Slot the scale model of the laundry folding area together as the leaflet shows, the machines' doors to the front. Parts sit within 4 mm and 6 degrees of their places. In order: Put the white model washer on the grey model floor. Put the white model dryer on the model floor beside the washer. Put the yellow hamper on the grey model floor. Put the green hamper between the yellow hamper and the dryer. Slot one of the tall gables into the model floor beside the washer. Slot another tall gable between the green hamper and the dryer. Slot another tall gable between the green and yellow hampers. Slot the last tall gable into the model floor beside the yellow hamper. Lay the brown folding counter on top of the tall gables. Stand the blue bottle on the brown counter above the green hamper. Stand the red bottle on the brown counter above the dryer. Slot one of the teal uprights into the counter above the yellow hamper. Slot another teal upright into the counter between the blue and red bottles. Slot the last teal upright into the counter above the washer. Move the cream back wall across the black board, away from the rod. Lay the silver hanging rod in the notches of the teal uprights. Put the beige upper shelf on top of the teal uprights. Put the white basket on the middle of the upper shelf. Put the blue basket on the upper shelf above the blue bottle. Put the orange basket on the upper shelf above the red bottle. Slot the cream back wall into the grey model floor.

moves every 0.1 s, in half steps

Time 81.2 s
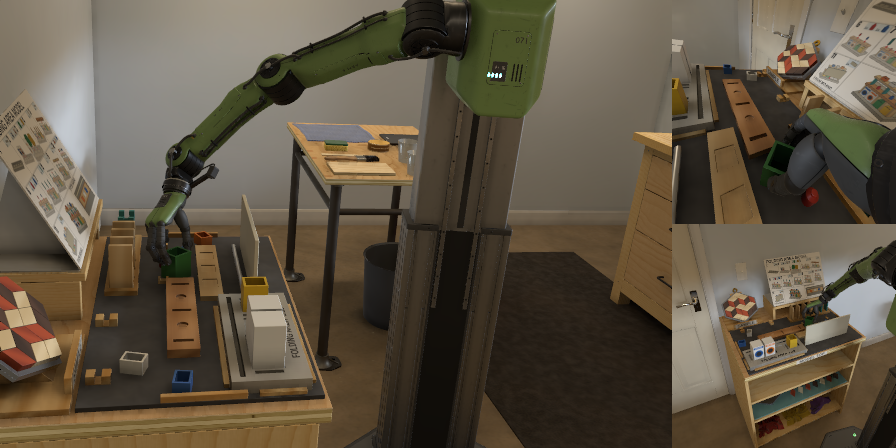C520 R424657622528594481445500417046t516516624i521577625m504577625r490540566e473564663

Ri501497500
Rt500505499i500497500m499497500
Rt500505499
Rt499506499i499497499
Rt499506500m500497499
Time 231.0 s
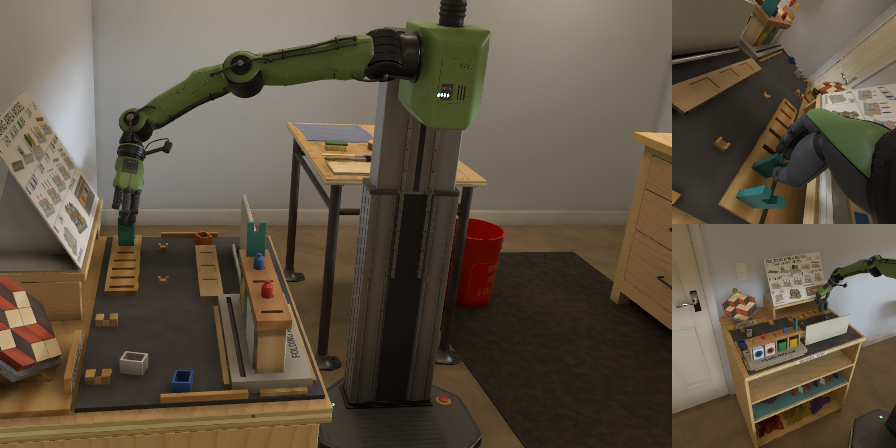C520 R389651654483598496523500403018t515530624i524563625m506563625r490540566e448569700

R500538500e500542500
R498520499e500522500
hold
hold
Rt501503500i498499500m498499500
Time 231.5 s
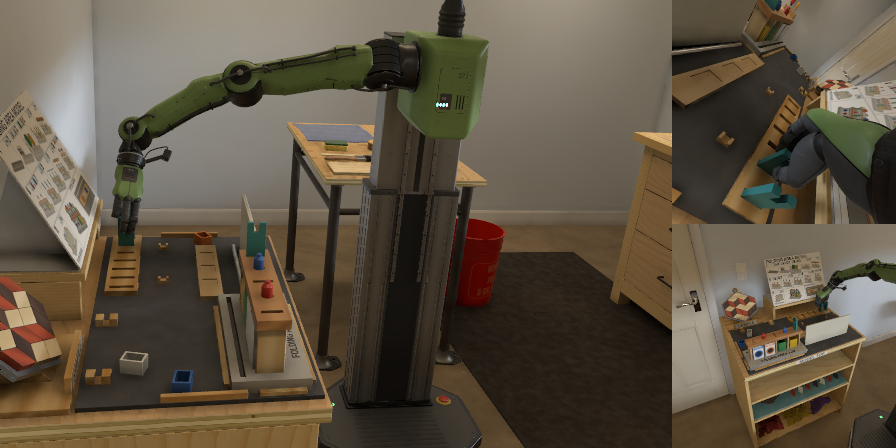C520 R389655654483598496523500403018t515530624i524563625m506563625r490540566e448574700

R502500501t501508500i497492500m498492500
hold
hold
Rt500503500i499497500m499497500
Rt500505500i499496500m499497500
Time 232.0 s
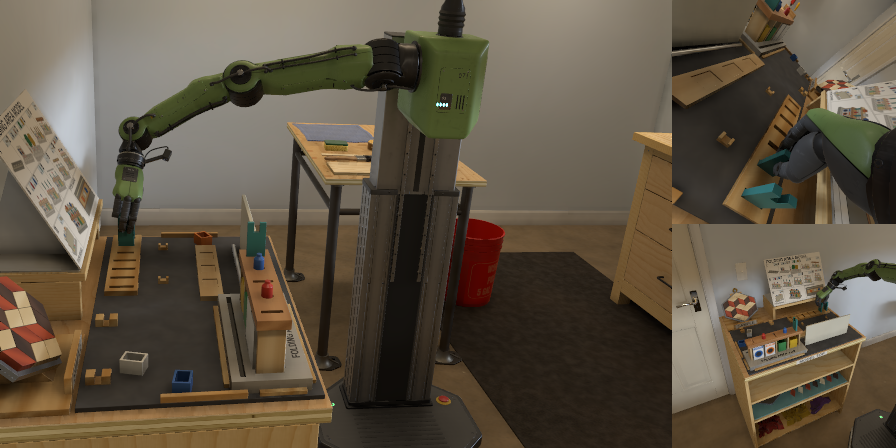C520 R389655654483599496523500403006t516535625i521557626m504557626r490540566e448574700

Rt500508499i499495499m499496499
Rt500510498i500494499m500496498
Rt500512496i500494498m501496497
Rt500513495i501495498m501496496
hold
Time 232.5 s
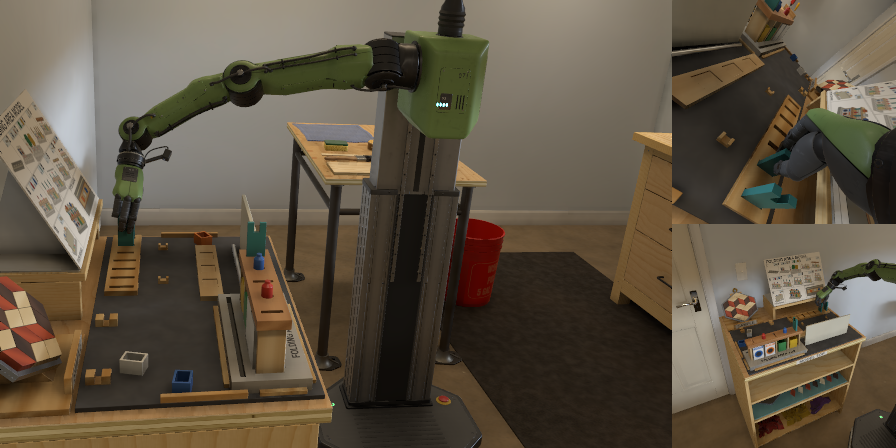C520 R389655654483599496523500403004t515537625i522557626m504557625r490540566e448574700

hold
hold
hold
hold
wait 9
R500498500
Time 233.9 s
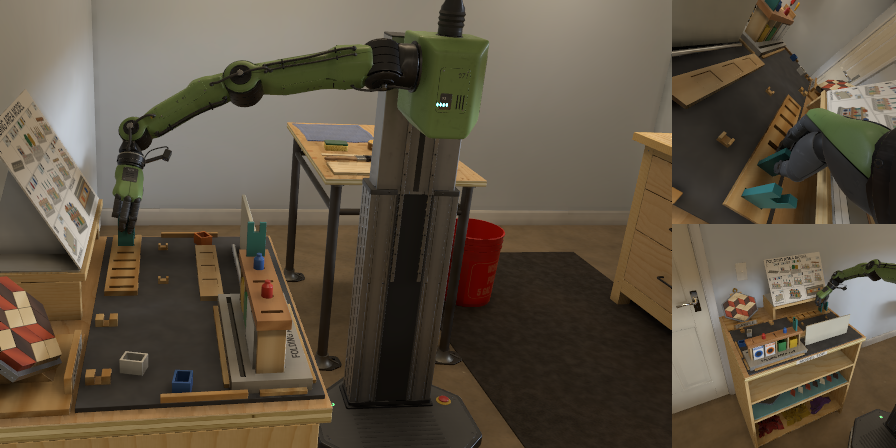C520 R389655654483599496523500403004t515538625i522557626m504557625r490540566e448574700

R500488500e500486500
R500474500e500474500
R503470500e500468500
R503480500e500478503
hold
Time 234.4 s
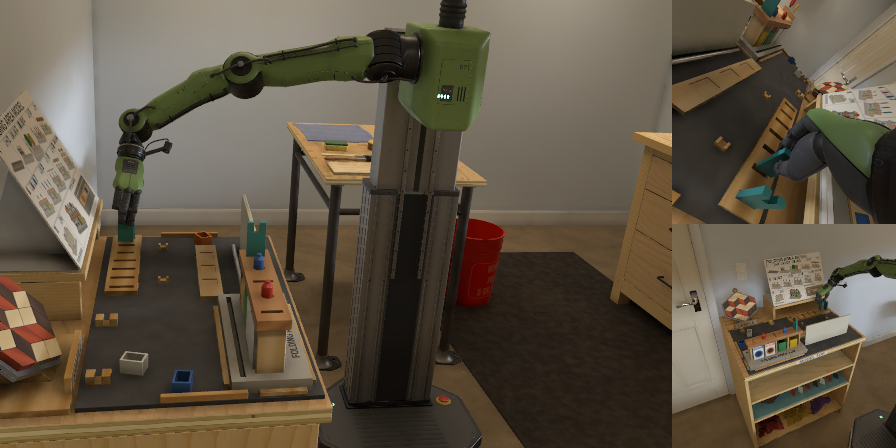C520 R389650654483599496523500403004t515538625i522557626m504557625r490540566e448569700

hold
R501498496
R511490473500500497500
R525482446501498496500
R537476422501496493500
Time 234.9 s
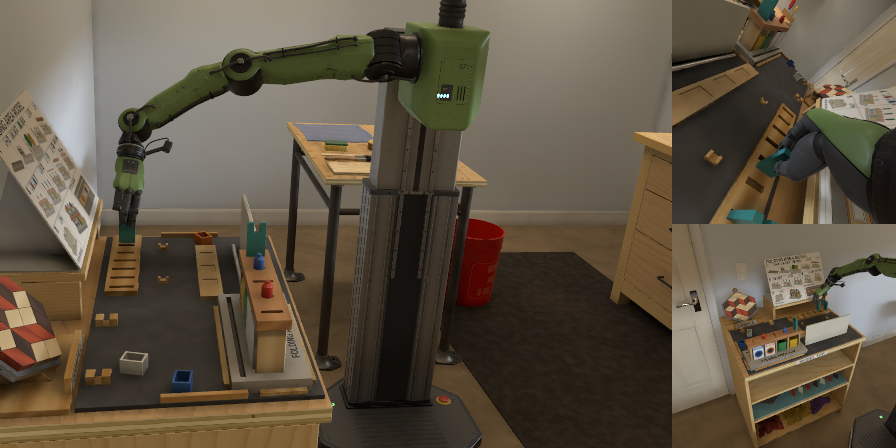C520 R392648647486599496524500403004t515538625i522557626m504557625r490540566e448567698

R545472413502496491500
R547472410503496490500
R549470411503496493500
R550470412502496494500
R555466413502496494500
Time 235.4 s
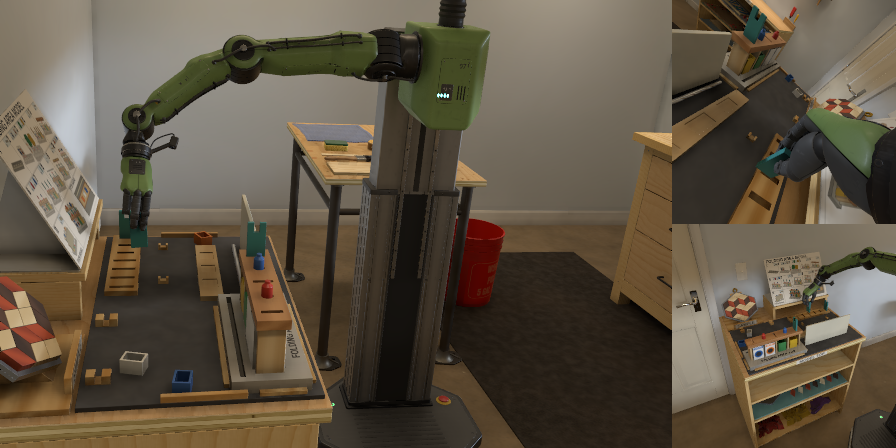C520 R403641626492600498527501404004t515538625i522557626m504557625r490540566e449558686

R558468415501496493500
R559468417
R561470418501498496500
R565466419
R567468423503498497500
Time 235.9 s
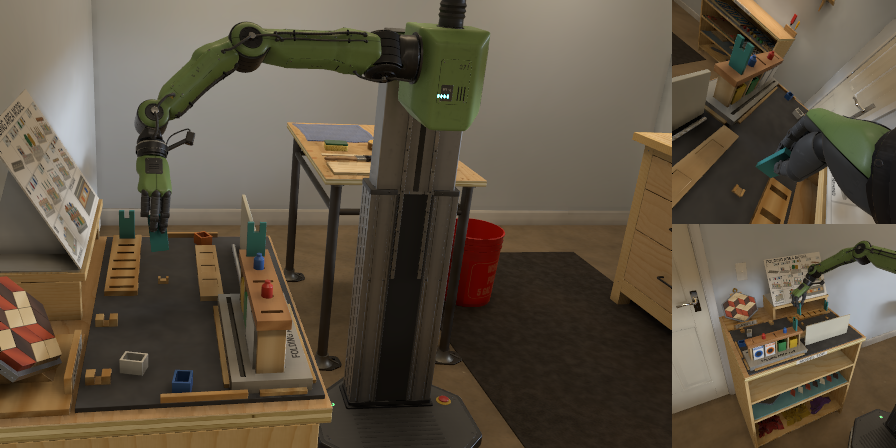C520 R419633605496600500529501404004t515538625i522557626m504557625r490540566e452549675

R569466424
R569468427
R572466427
R574466431
R577466433499502502500
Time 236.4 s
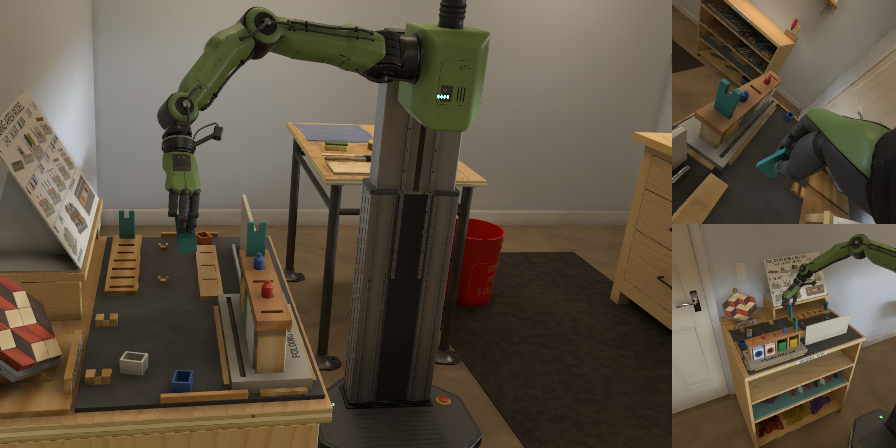C520 R439624585496600501529502404004t515538625i522557626m504557625r490540566e459540663

R578466435
R580466436497502503500
R580466439497502503500
R582464440496502505500
R582464443496502505500
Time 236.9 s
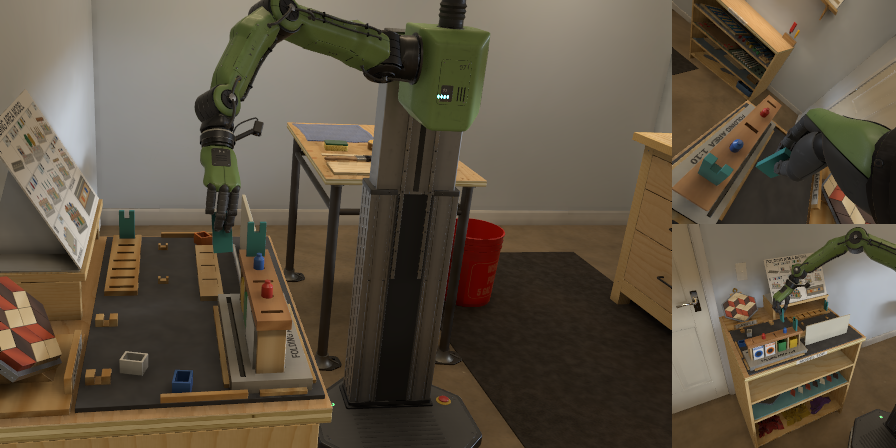C520 R459615568493600499528501404004t515538625i522557626m504557625r490540566e470530652

R585466445495502506500
R587470446495502506500
R584474450493502505500
R560492464496502505500
R533508481497502503500
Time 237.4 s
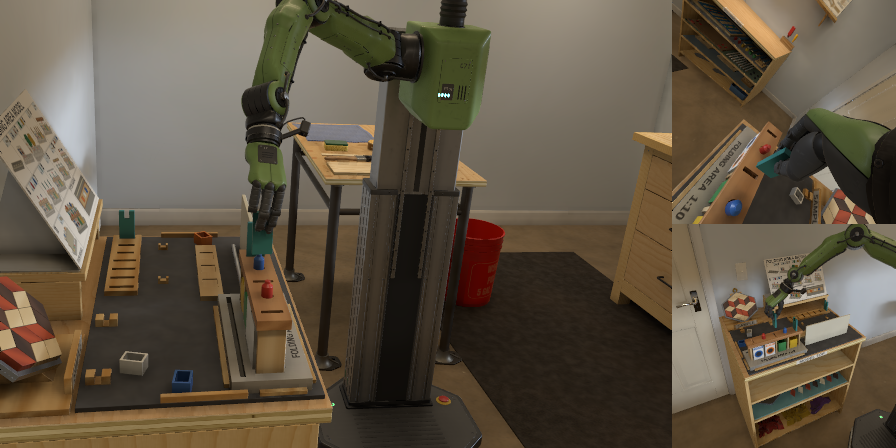C520 R478610556488599496525499403004t515538625i522557626m504557625r490540566e484522641

R512512494499502502500
hold
hold
hold
hold
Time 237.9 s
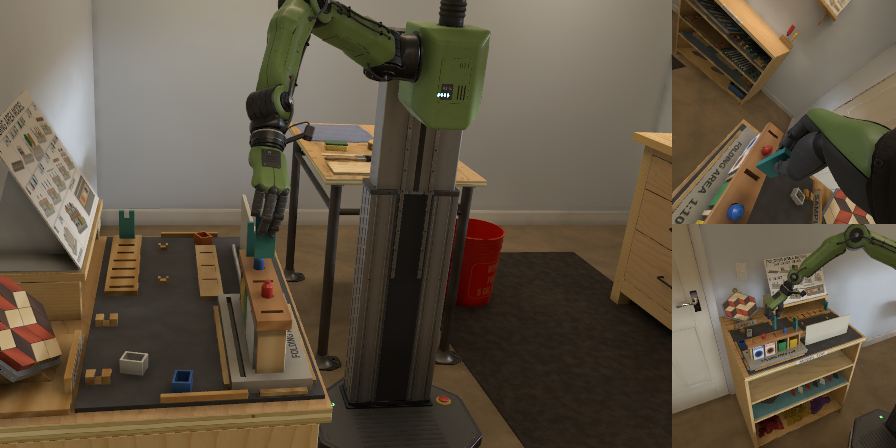C520 R479611556487599496525499403004t515538625i522557626m504557625r490540566e486522640

hold
R500506500e499508502
R500518500e499522502
R500534500e500536500
R498544499e501544498
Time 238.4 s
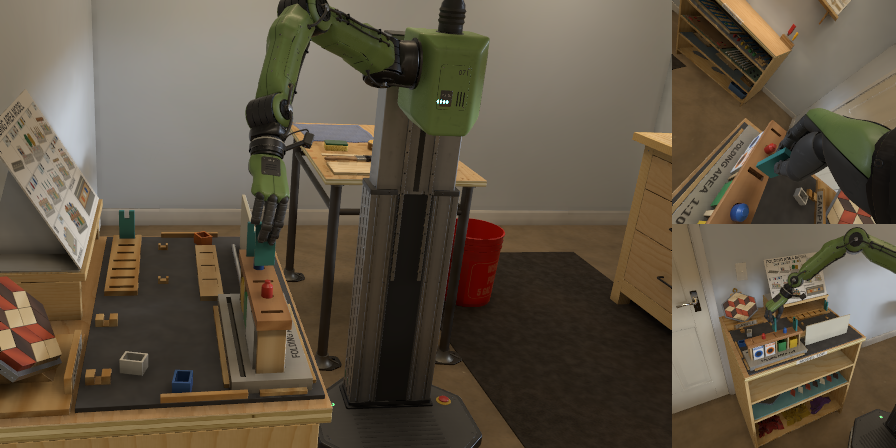C520 R479615556488599495525499403004t515538625i522557626m504557625r490540566e485526640

R498544499e500546500
R500534500e500536500
hold
hold
hold
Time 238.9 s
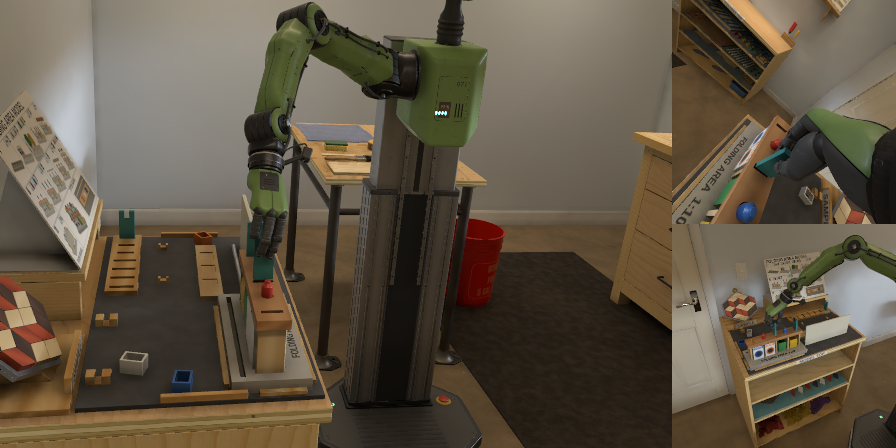C520 R479622556488599495525499403004t515538625i522557626m504557625r490540566e485533640

R502504501
R500516500e500516500
R500526500e500526500
R501524498e500526500
R501510498
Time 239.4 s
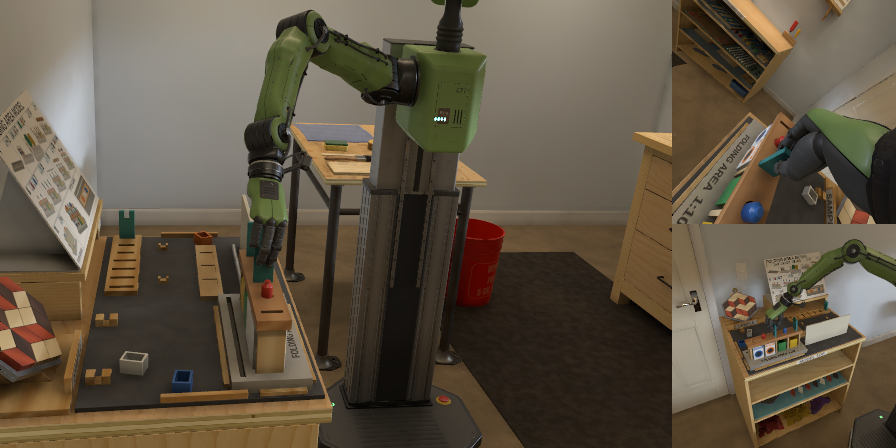C520 R479626555488599495525498403004t515538625i522557626m504557624r490540566e485537640

hold
hold
hold
Rt498501500i499498499m500499501
Rt499500500i499499500
Rt500501500i501500500m500500499
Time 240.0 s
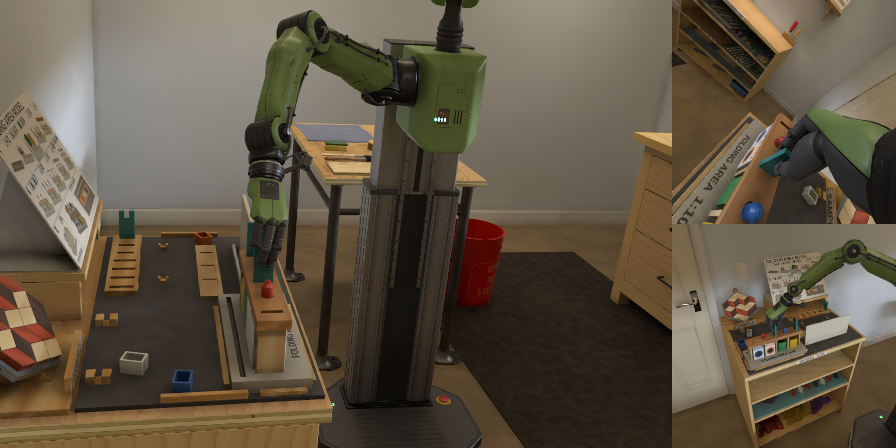C520 R479626556487599495525499403006t514536625i521558626m504557626r490540566e485537640

Rt501500500i500501500m500501499
Rt501498499i500503499m500503499
Rt501497499i499504500m499504500
Rt500493500i500508500m500507501
Rt500494500i501506500m502505501
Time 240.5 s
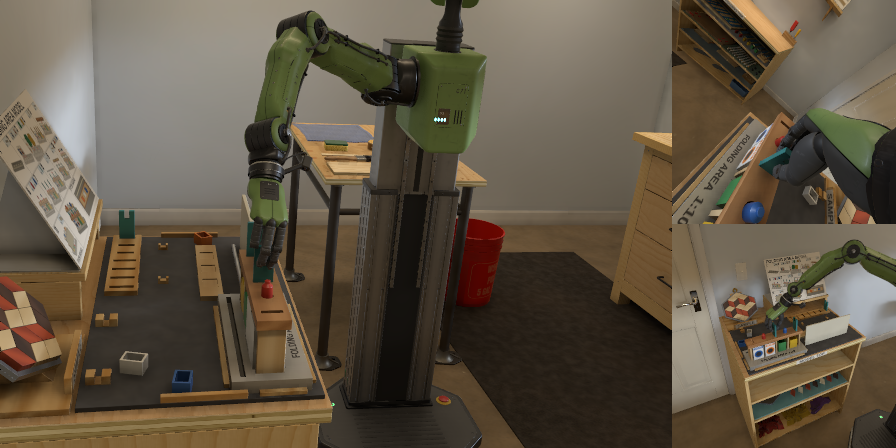C520 R479626556487599495525499403018t515531625i522564626m503564625r490540566e485537640

Ri502503499
Rm502500500
Rm501500500
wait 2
R500480500498498499500
R501458498497496495500
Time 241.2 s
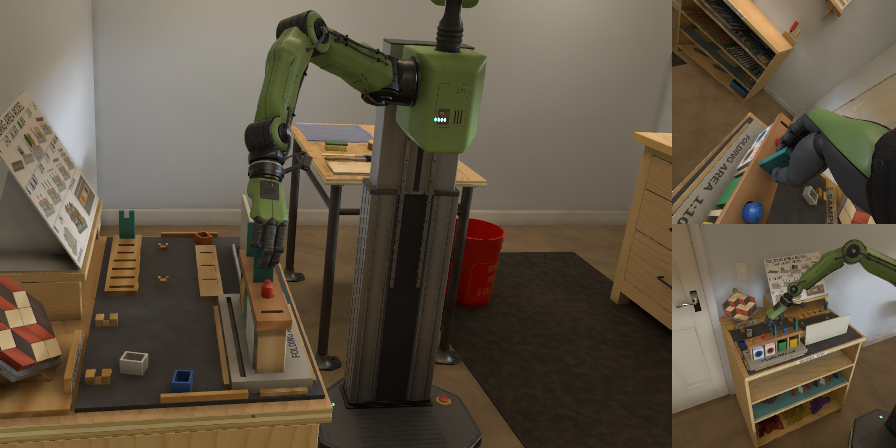C520 R479625556488599495525498403021t515529624i523565625m506565625r490540566e485537641

R500440500495494491500
R499438502495494491500
R499452502
R500470500498498496500
hold
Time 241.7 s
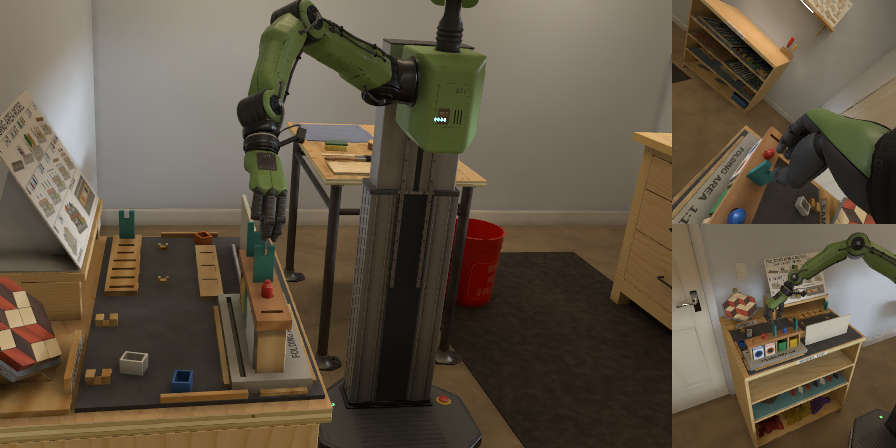C520 R479612556494599491529493405021t515529624i523565625m506565625r490540566e482532646

hold
R499500502500500500500
hold
R502498501
R503492500e500492500
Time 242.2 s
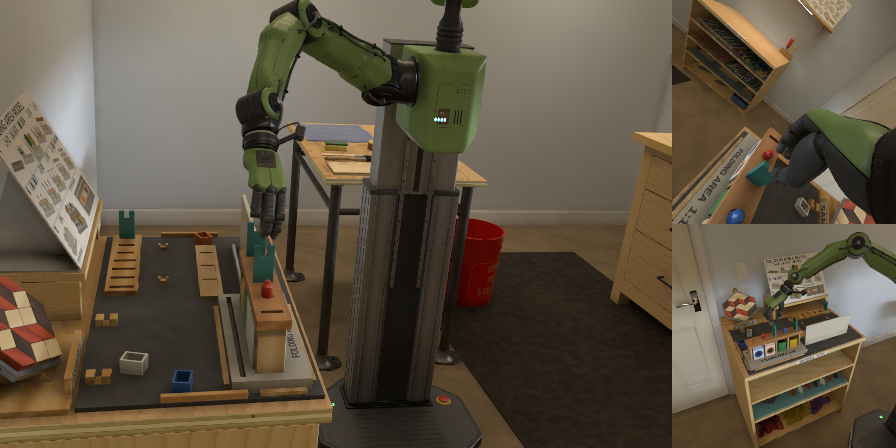C520 R479612556495599491529493405021t515529624i523565625m506565625r490540566e481532646

R503484500e501484498
R500482500e500482500
hold
hold
hold
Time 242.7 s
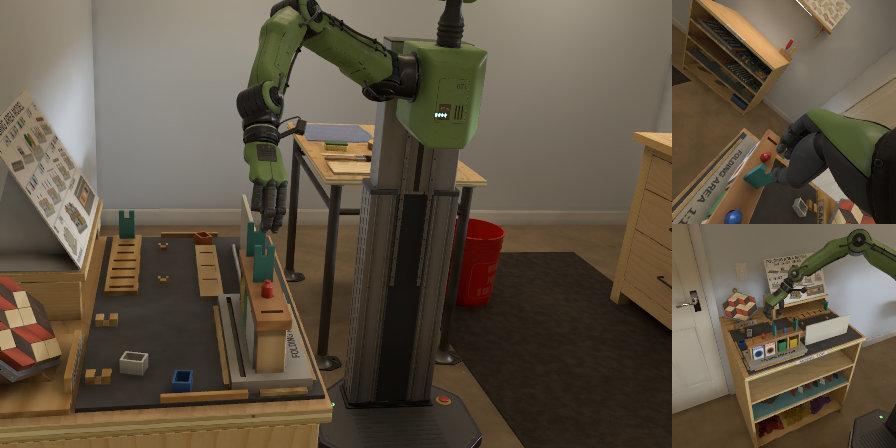C520 R479609556495599491529493405021t515529624i523565625m506565625r490540566e481529646

hold
hold
B500500498
B498500489
B495500472
R497500503 B492500454
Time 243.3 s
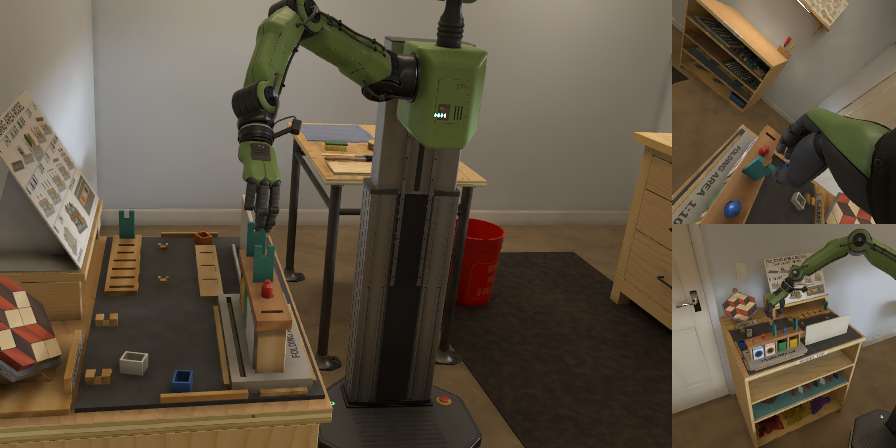C520 R474609559494599492526493404021t515529624i523565625m506565625r490540566e479529649

R494498508 B491501439
B489501432
R497498503 B489501432
B490501439
B492500450
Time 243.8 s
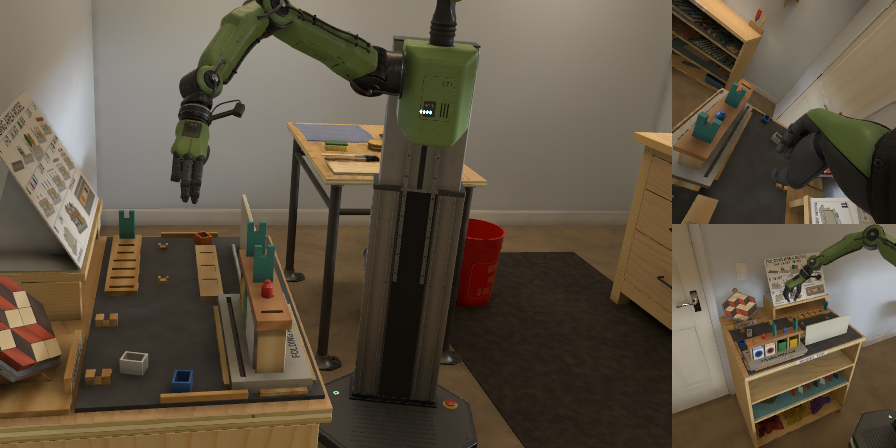C520 R436609591493599493504493400021t515529624i523565625m506565625r490540566e462530678

B494500466
R504500495 B497500485
R505500494
hold
hold
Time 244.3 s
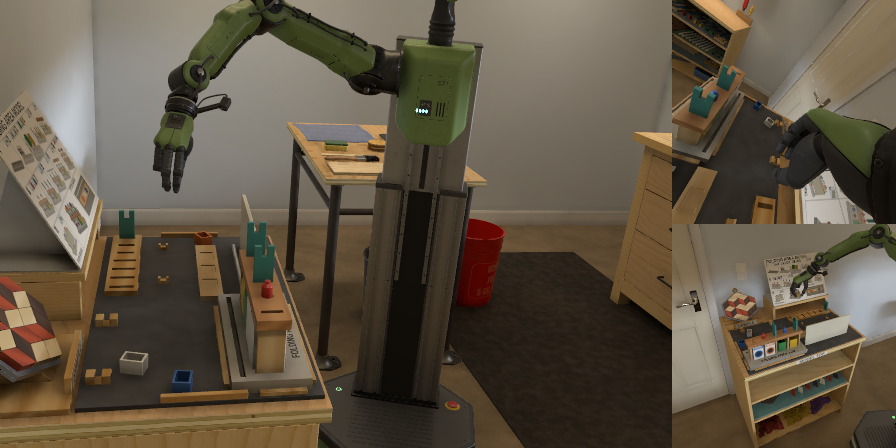C520 R428609601492599493497493400021t515529624i523565625m506565625r490540566e459529686

hold
hold
R484510520503498500500t500501500i500498500m500499500
R466524539503494500500t500505499m500497499
R450534560504490498500t500501500m500499500
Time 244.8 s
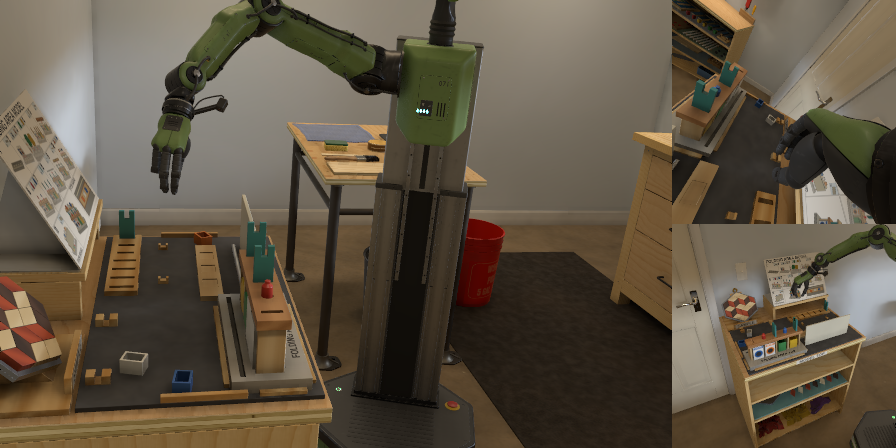C520 R426610602492600494499494400020t515529624i524565625m506564625r490540566e457531688

R441536570504490498500t500505499i500498500m500497499
R439538576503490500500t500499500i500500501m500501500
R440538578503488500500
R443536577503488503500
R443538577503490503500
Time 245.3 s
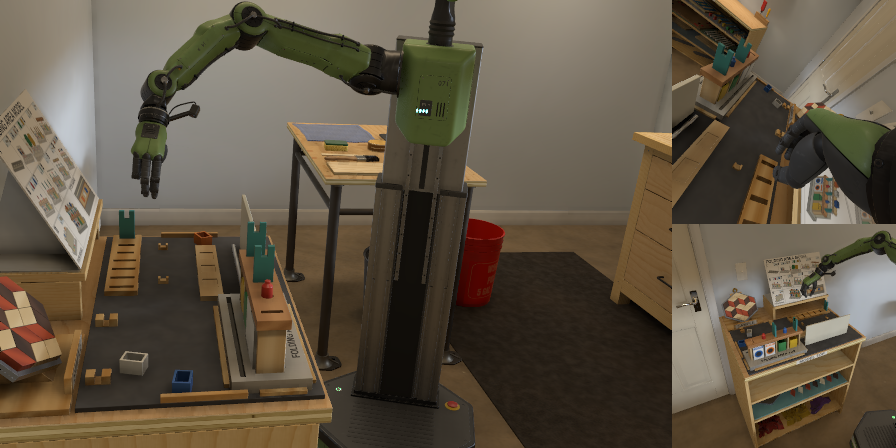C520 R412620621494600496508496400017t515531624i524564626m506563625r490540566e447541700

R446538580502490501500i500500499
R448538581502490501500
R449536582502492504500
R451536584502492504500
R455534585501492506500
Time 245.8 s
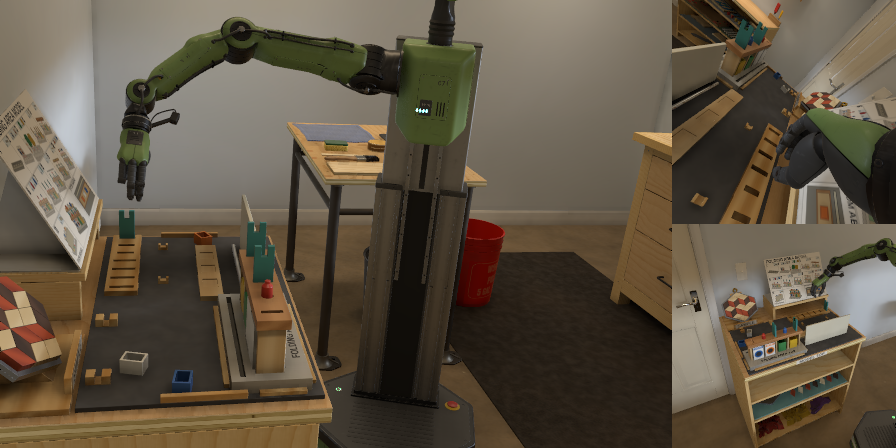C520 R397630642491600496517498401018t515531624i524564625m506564625r490540566e442551711

R458538587501492506500
R460540585501494508500
R465544582501496508500
R478538556501498508500
R490528528501500508500
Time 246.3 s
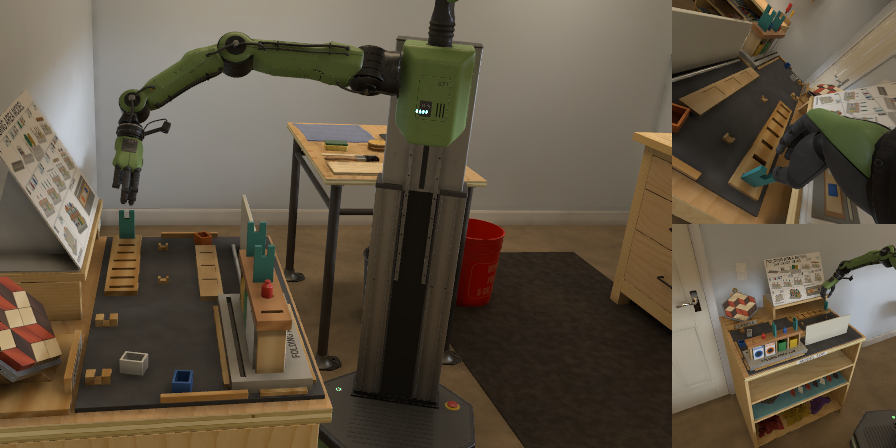C520 R387641664486599495523499403018t515530624i524564625m506564625r490540566e440560722

R499516507
hold
hold
hold
hold
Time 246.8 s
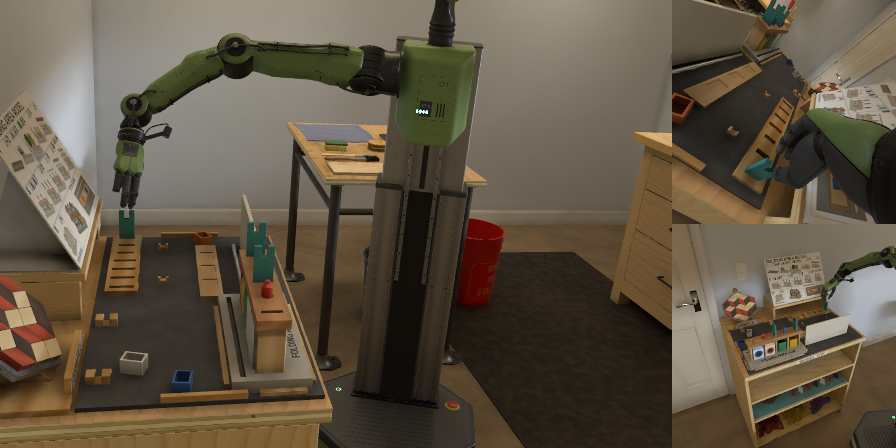C520 R386643665483599496523500403018t515531624i524564625m506564625r490540566e440561722

hold
R500498500
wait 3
R500504500
R500516500e500516500
R502534501e500534500
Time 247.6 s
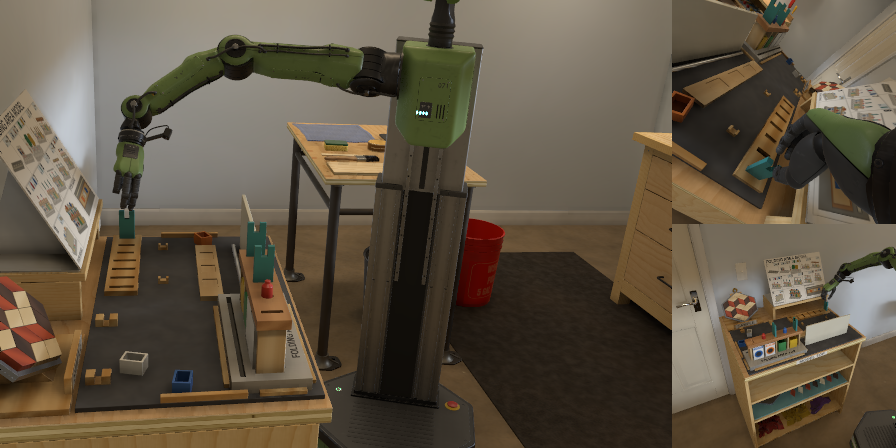C520 R386645665483598496522500403018t515531624i524564625m506564625r490540566e440562722

R500548500e500546500
R498548499e500546500
R498540499e500542500
R500524500e500526500
hold
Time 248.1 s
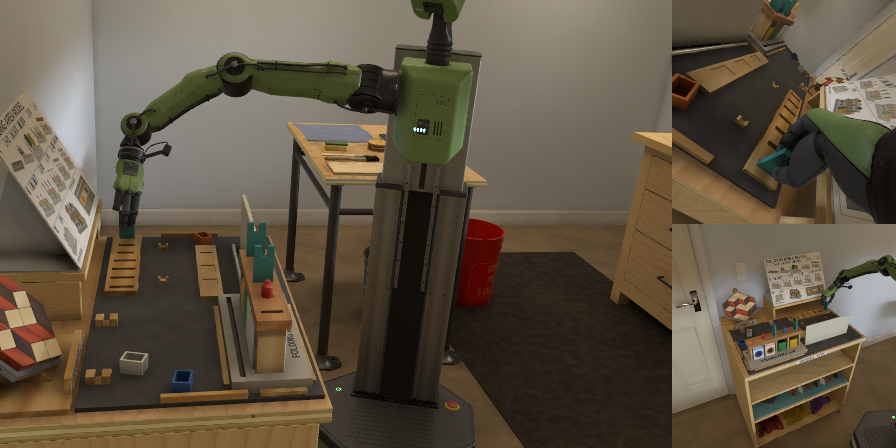C520 R386655665483599496522500403018t515531624i524564625m506564625r490540566e440573722

hold
hold
hold
hold
Rt500507501i498492500m498492501
hold
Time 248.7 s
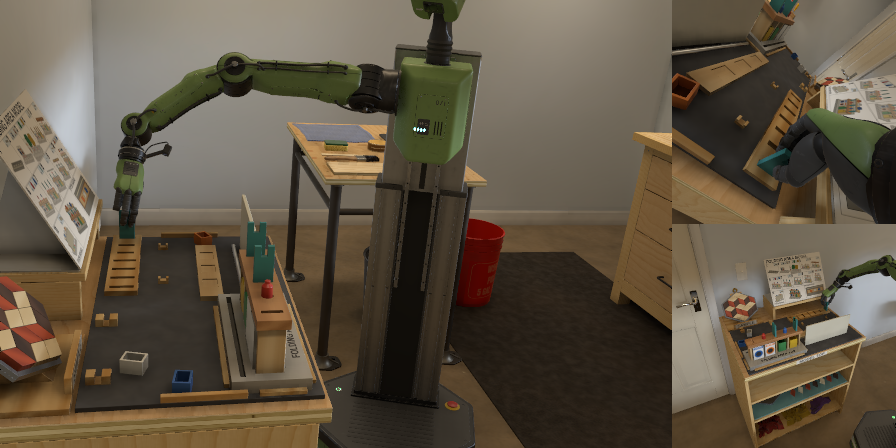C520 R386655665483599496522500403011t515534625i522560625m505560626r490540566e440573722

Ri498493500
Rm500498499
Rt501505498i499497499m500497498
Rt501508497i499496499m500496497
Rt501510497i499495499m500495498
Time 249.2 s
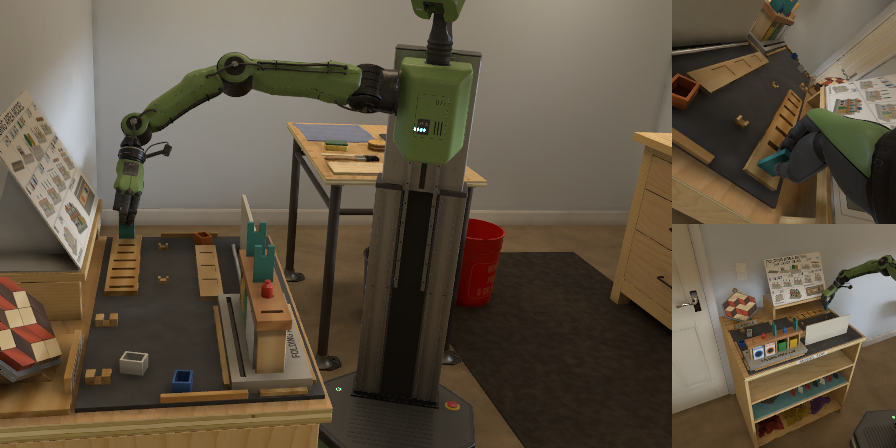C520 R386655665483599496522500403005t515536625i521557626m504556625r490540566e440573722

Rt501511496i499494499
Rt501513496i500493498
Rt501514496
hold
hold
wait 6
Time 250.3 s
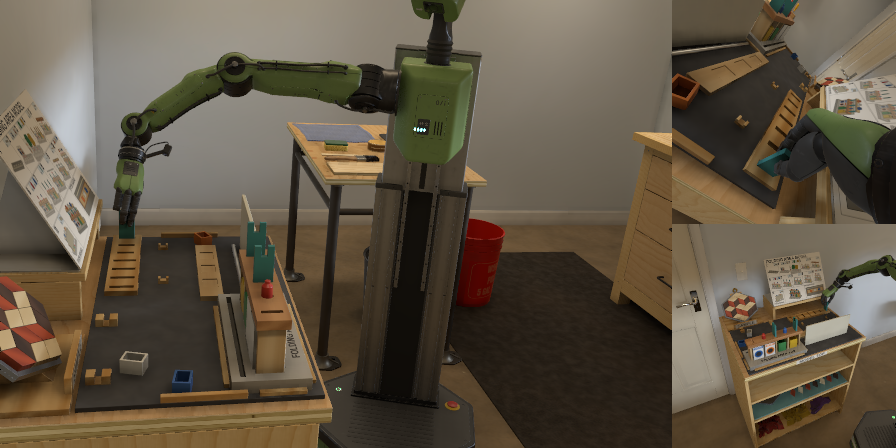C520 R386655665483599496522500403004t515537625i521557626m504556625r490540566e440573722

R500494500
R500486500e500484500
R500474500e500472500
R503462500e500460500
R503454500e500456500
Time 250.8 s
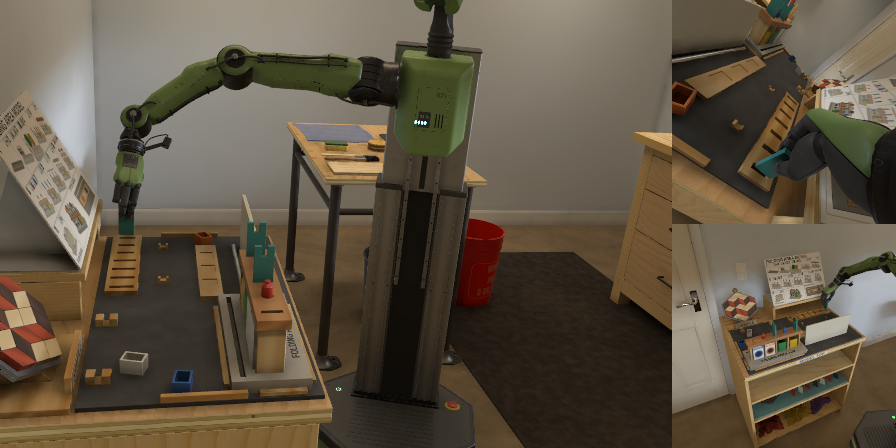C520 R386648665483599496522500403004t515537625i521557626m504556626r490540566e440568722

R503444500e500452497
R500442500e500450497
R502446501e500452497
R503448500e501452498
R504450501e500452500
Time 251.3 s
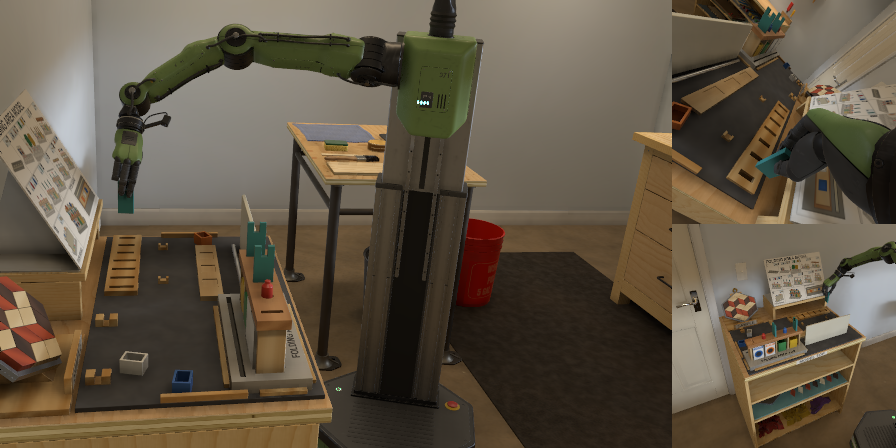C520 R386636665484599496523500403004t515537625i521557626m504556626r490540566e440555722

R502452501e500454500
R503452503e500454500
R502450501e501452498
R503450500e501452498
R503452500e500452500
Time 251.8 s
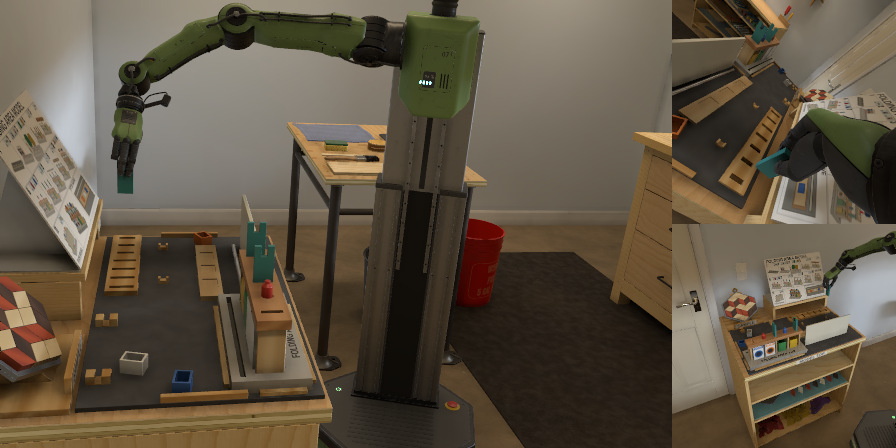C520 R386622665484599496523500403004t515537625i521557626m504556626r490540566e440543722

R504450501e500452500
R503450503e500454500
R502450501e500454500
R502452501e500454500
R503450500e501452498
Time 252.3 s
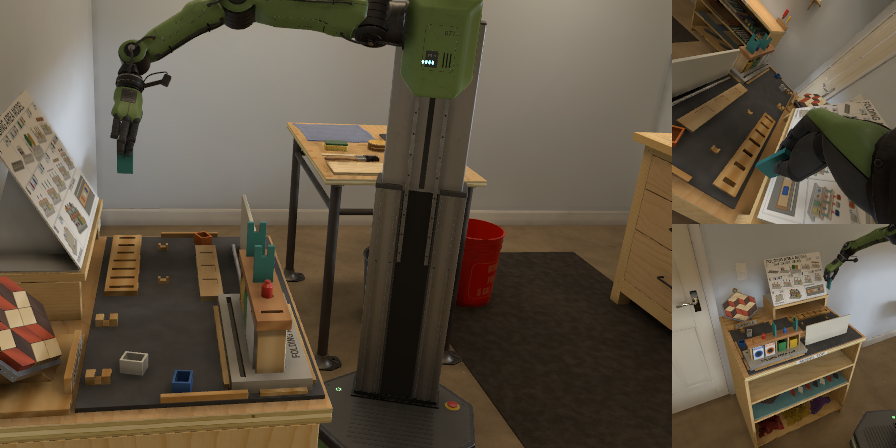C520 R386610665484599496523500403004t515537625i521557626m504556626r490540566e440530722

R503452500e500452500
R503458500e500454500
R502470501e500462503
R502482501e499478502
Re500492500
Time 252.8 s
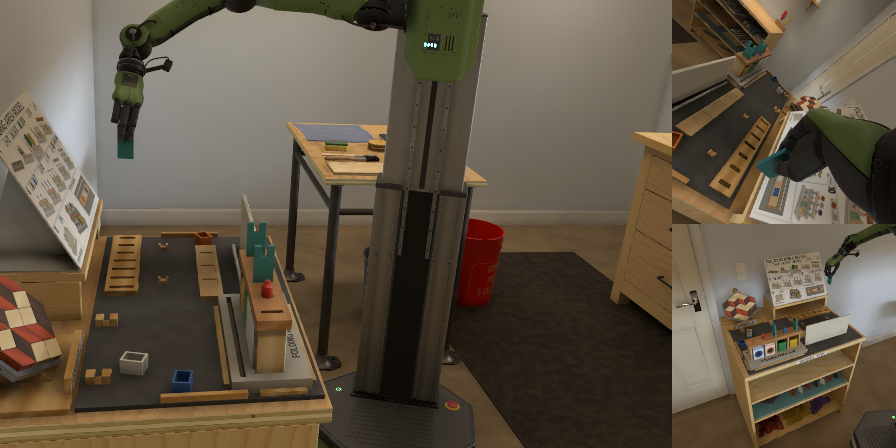C520 R386602665483598496522500403004t515537625i521557626m504556626r490540566e440520722

hold
hold
hold
hold
B501500501
R500498500 B504500508
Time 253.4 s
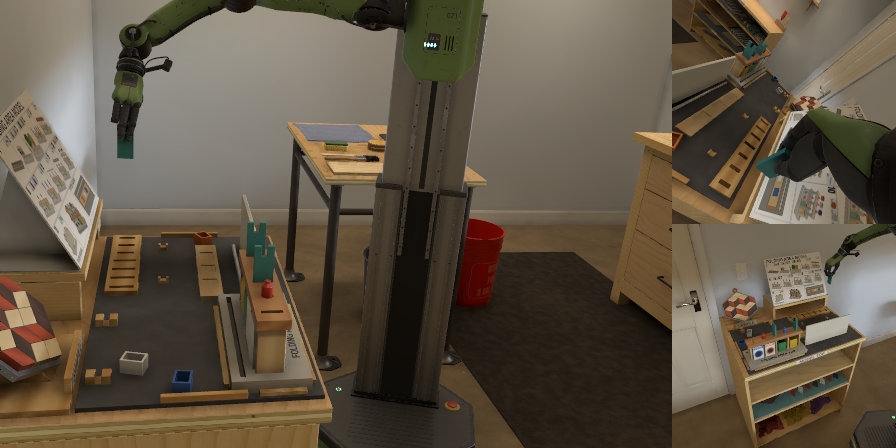C520 R386602665483599496522500403004t515537625i521557626m504556626r490540566e440520722

B510500521
R501500496 B516501536
R503500490 B522501548
B527501558
R503498493 B532502567
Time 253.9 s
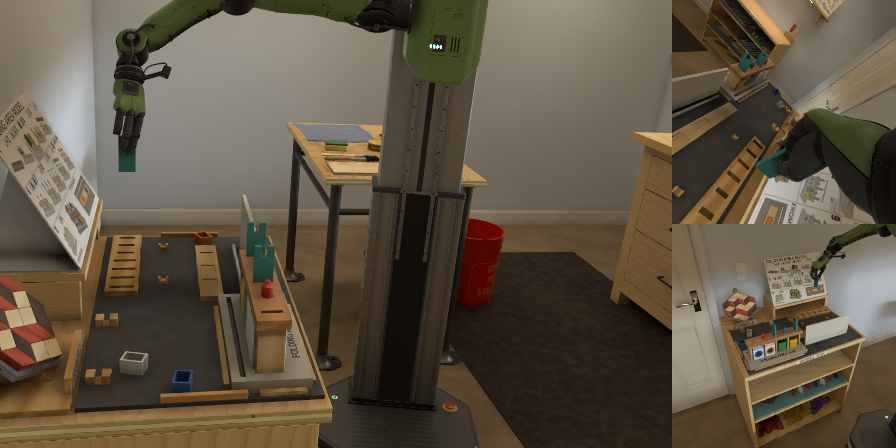C520 R397602634484599494535499406004t515537625i521557626m504556626r490540566e443520697

B535502576
R505498497 B537503580
B538503581
R504498498 B538503581
B537503576
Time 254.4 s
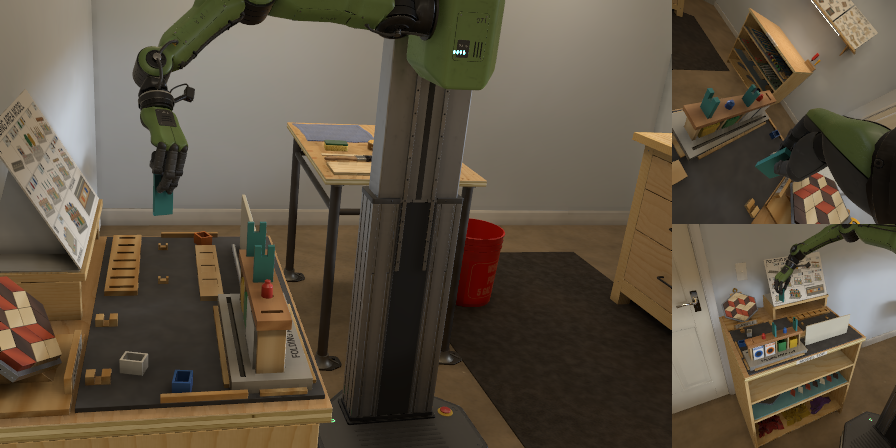C520 R433602570487599490560500420004t515537625i521557626m504556626r490540566e460520644

B534502572
B531502564
R499498504 B526502555
R498498506 B521501544
R496498505 B515501531
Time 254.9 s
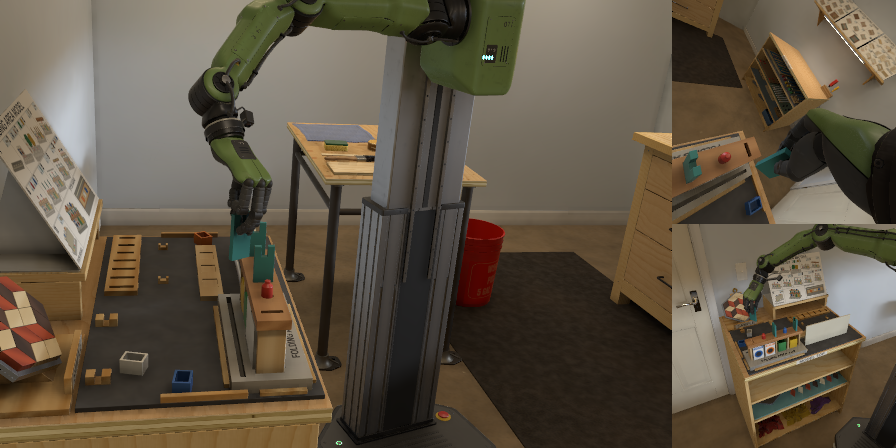C520 R473602529489599487576500435004t515537625i521557626m504556626r490540566e482520608

B509501517
R495498506
R495498506
hold
R499498502
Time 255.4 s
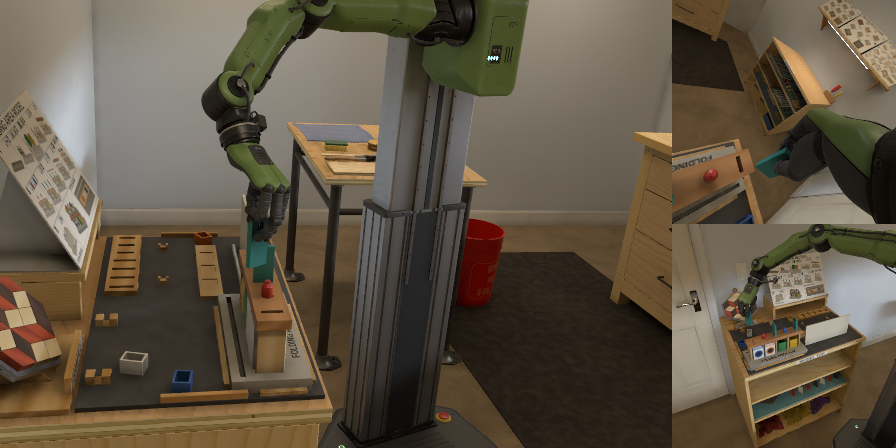C520 R478602525489599487577500437004t515537625i521557626m504556626r490540566e486520603

hold
hold
hold
hold
R504508501501510498500 B500500500
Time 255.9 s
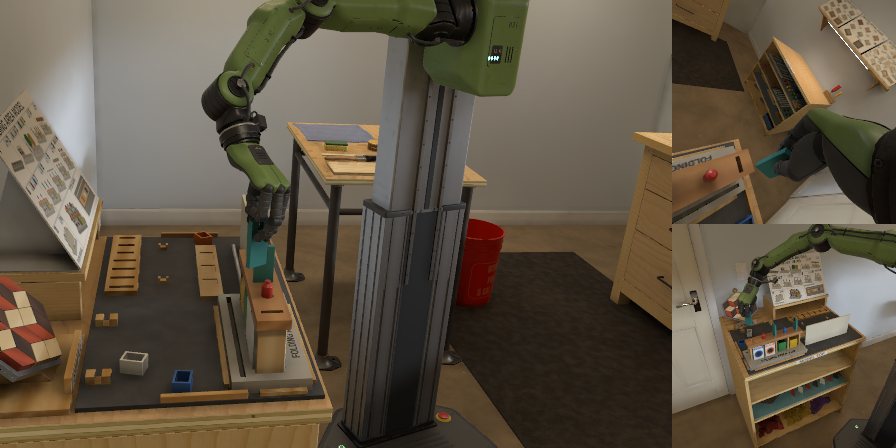C520 R478602525489599487577500437004t515537625i521557626m504556626r490540566e486520603

R511518499501520496500
R515528497502528494500
R515532497503532493500
R516536500505534491500
R514534501502534491500
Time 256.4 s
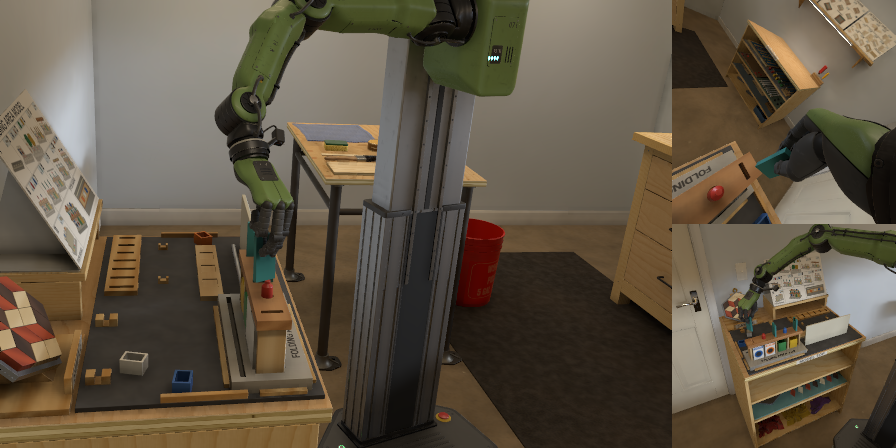C520 R481608525492599491563498422004t515537625i521557626m504556626r490540566e485521604

R516534503501534493500
R516534505501536496500
R513538506500534503500
R512538504497530510500
R510530503496520512500
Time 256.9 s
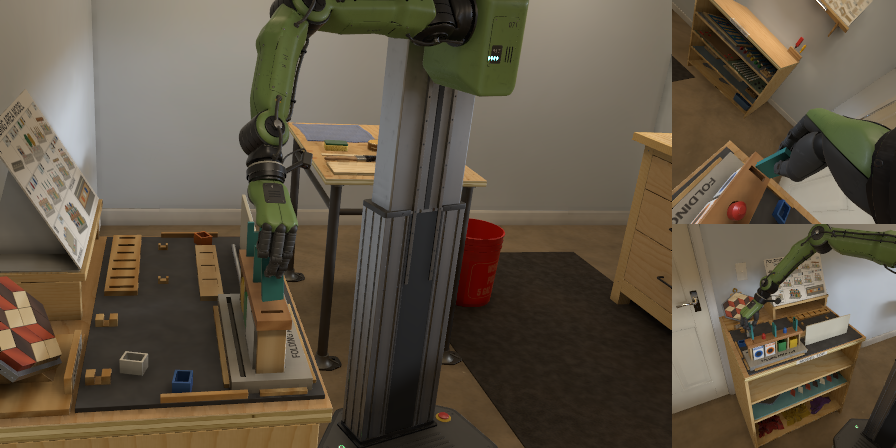C520 R485618526491599494534497406004t515537625i521557626m504556626r490540566e485522604

R506516502497512510500
R502506501
hold
hold
hold
R500500500
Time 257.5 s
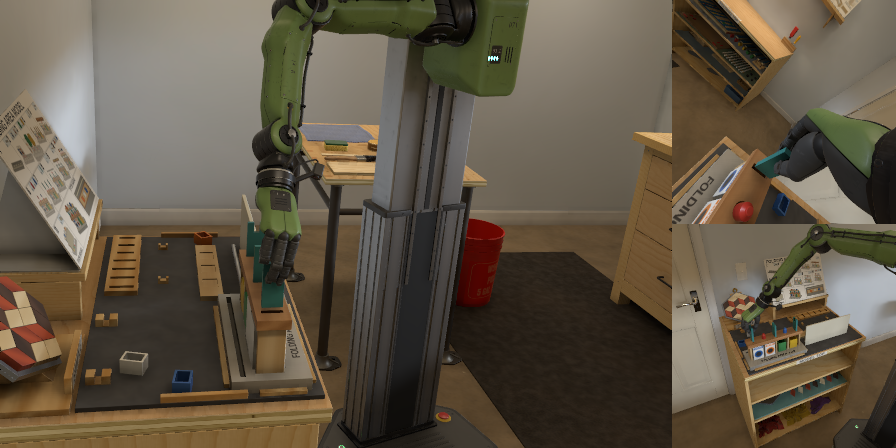C520 R485621527486599493529497404004t515537625i521557626m504556626r490540566e486522603

R500508500e501508498
R502522501e501522498
R500530500e501530498
R500524500e501524498
Re501512498
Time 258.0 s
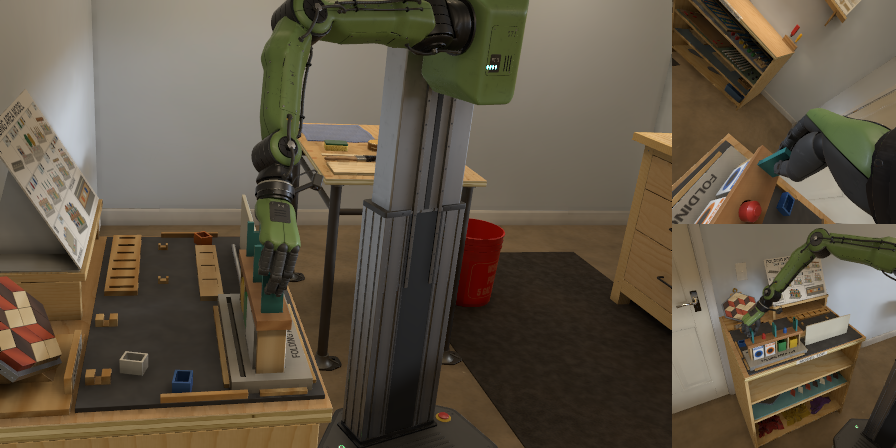C520 R485626526486599493529497404004t515537625i521557626m504556625r490540566e486526603

hold
hold
R500502500
hold
Rt499501500i500499500m500499500
